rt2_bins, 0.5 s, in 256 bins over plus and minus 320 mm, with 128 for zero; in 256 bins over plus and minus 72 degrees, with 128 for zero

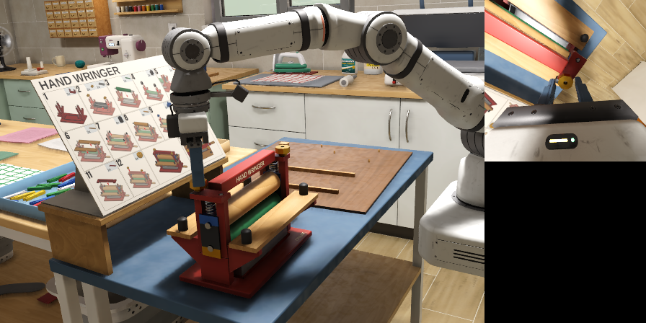R 447 578 222, 0 0 -100, -66 75 0, 38. Base. Camera -148 1259 528, 56 -77 -30, -82 -57 -6

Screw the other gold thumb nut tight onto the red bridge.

0 128 128 128 128 128 129 198 128 128 128
